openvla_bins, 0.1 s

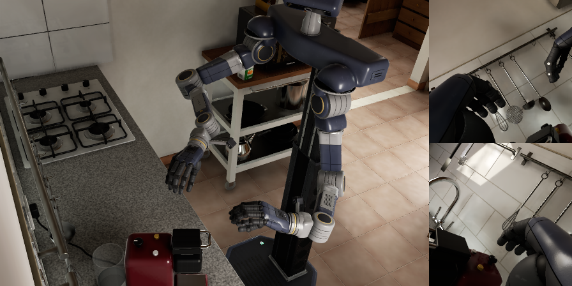R -92 139 1349, -25 97 1, -29 -6 -96, 70, tips 15 4 124, 21 89 125, 4 90 125, -13 90 121, -27 91 108. L 68 222 1255, -92 34 21, 40 71 58, 50, tips 15 -14 124, 21 -80 125, 4 -79 125, -13 -80 121, -28 -82 109. Camera 2180, 5 -79 -61

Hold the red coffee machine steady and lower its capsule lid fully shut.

128 128 128 128 128 128 187 128 128 128 128 128 128 128 128 128 128 128 128 128 128 128 128 128 128 128 128 128 133 128 128 128 128 128 128 128 128 128 128 128 128 128 128 128
